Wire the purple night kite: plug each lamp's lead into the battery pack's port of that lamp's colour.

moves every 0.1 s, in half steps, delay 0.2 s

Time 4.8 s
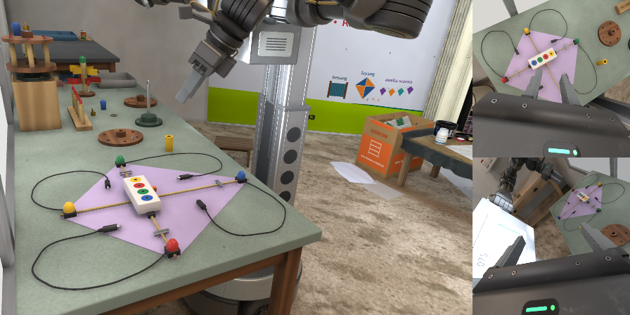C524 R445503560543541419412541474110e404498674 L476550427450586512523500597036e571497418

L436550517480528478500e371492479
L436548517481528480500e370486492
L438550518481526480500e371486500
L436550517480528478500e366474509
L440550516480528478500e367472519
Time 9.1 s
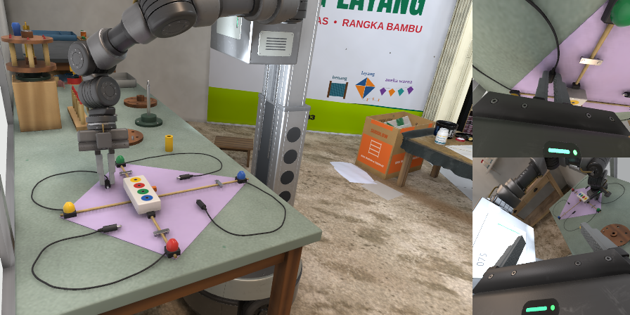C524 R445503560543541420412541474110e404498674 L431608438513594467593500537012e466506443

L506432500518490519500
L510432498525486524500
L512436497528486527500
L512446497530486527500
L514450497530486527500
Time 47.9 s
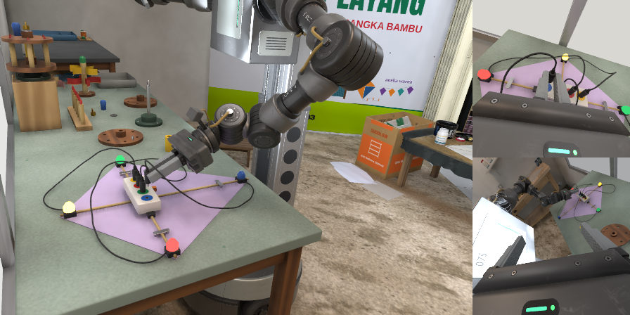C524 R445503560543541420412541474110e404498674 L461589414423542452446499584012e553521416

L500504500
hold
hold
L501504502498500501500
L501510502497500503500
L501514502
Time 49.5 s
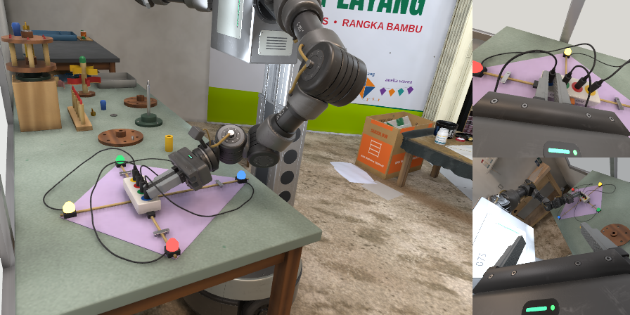C524 R445503560543541419412540474110e404498674 L460598414421536450447500585012e548530418

hold
L501510502
L501498502
L501496502504502494500
hold
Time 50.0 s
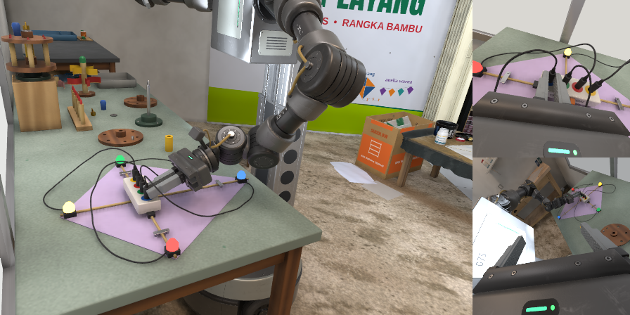C524 R445503560543541419412540474110e404498674 L460598414421536450447500585012e548530418

hold
hold
hold
hold
L501498502500500500510
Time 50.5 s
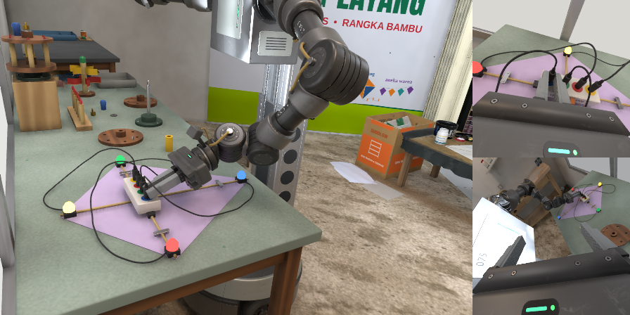C524 R445503559543541420412541474110e404498674 L460598414422539451447500585012e549528418

hold
hold
hold
hold
L522490511
L544474519
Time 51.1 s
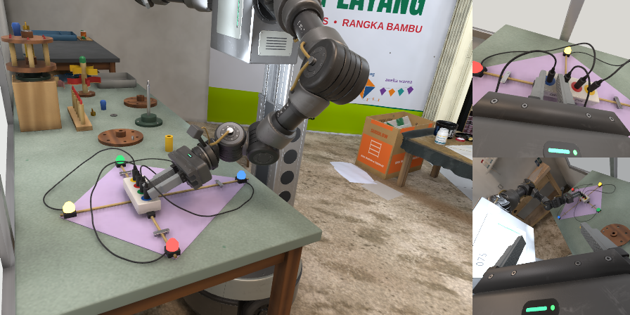C524 R445503560543541419412541474110e404498674 L460598414422539451447500585022e549528418

L570454519503498492500
L582440510507496486500
L587430495509494479500
L581430480510492477500
L575428466510492477500
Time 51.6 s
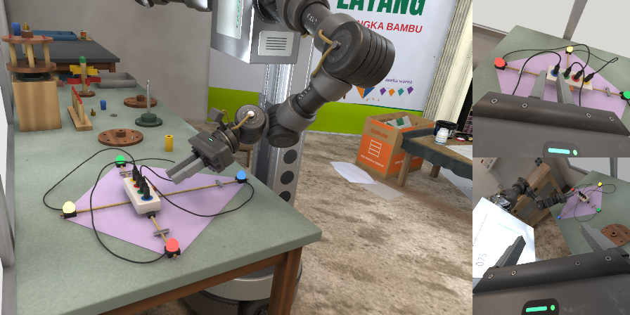C524 R445503560543541420412541474110e404498674 L475588417426546451446501584022e559520417

L574430455511492478500
L574436444511494478500
L574446438512492476500e576396554
L569458435510492477500e550420544
L557474444510494481500
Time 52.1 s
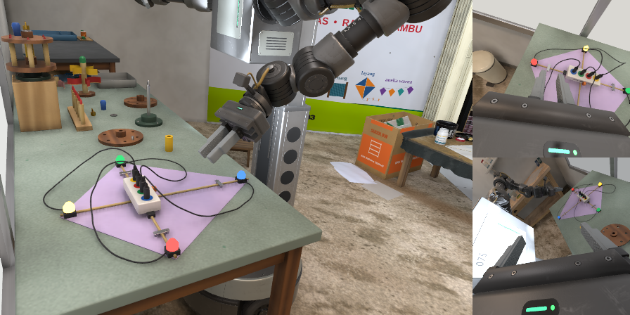C524 R445503560543541419412541474110e404498674 L493571407439563452441505581022e581488424

L543488457507496486500
L527494470504496490500
L516498485
L505500496501500497500
hold
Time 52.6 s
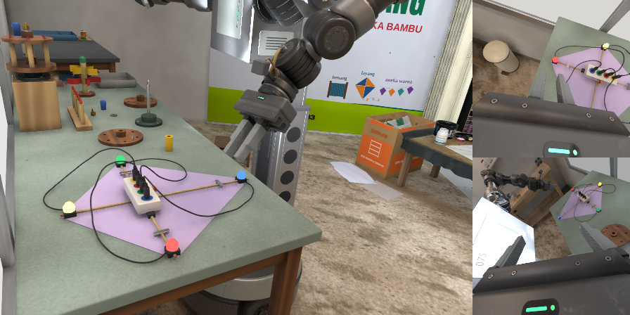C524 R445503560543541420412541474110e404498674 L504566396450573453438508578022e589474431

hold
hold
hold
L500500500
hold
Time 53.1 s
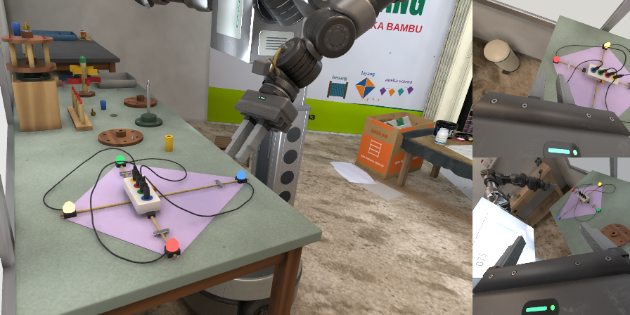C524 R445503560543541420412541474110e404498674 L505566396450573453438508578022e589474431

hold
hold
hold
hold
hold
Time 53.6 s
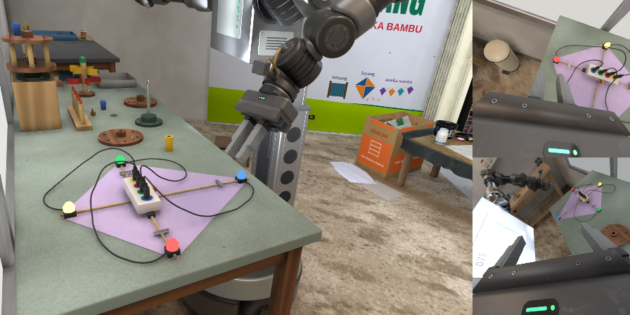C524 R445503560543541420412541474110e404498674 L505566396450573453438508578022e589474431

done
